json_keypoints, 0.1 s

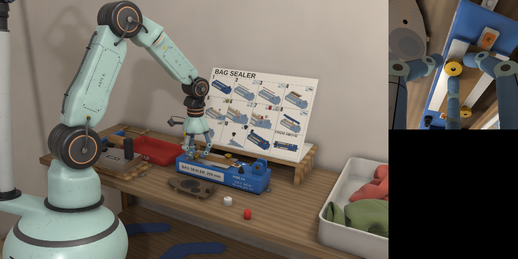R 349 -217 91, 0 0 -100, 93 -36 0, 32, tips 0 -24 146, 21 12 147, -21 12 146. Base. Camera -847 -668 665, 87 33 -35, 35 -94 -1
{"arm": {"points": [348.7, -217.4, 210.8, 324.6, -208.0, 90.8, 372.9, -226.5, 90.8], "thumb": [0.0, -23.7, 146.2], "index": [20.8, 11.6, 146.6], "middle": [-20.7, 12.3, 146.5]}, "base": [0.0, 0.0, 0.000]}

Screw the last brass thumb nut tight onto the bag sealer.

{"arm": {"points": [347.8, -217.5, 210.8, 322.2, -220.5, 90.8, 373.4, -214.2, 90.8], "thumb": [0.0, -23.8, 146.1], "index": [20.3, 11.0, 146.6], "middle": [-20.4, 12.3, 146.5]}}
